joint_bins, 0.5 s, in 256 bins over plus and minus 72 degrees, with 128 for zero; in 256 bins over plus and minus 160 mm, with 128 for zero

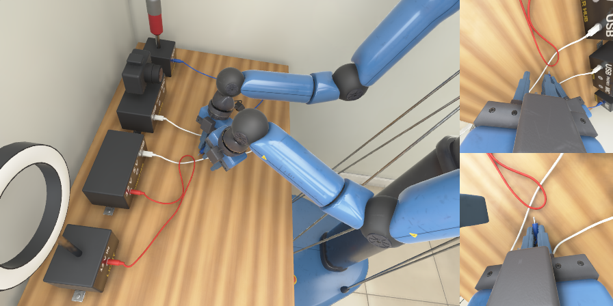R joints -9 8 86 16 -78 -49, 527 -83 17, 21 31 -93, 83 -55 1, 11. L joints -27 6 99 0 -84 74, 498 1 78, 32 -16 -93, 67 -66 34, 28. Torso joints 793. Base. Camera 482 405 731, -4 -56 -83, -99 -10 11

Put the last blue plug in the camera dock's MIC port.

130 129 145 126 111 138 0 128 128 128 128 128 128 75 128 128 128 128
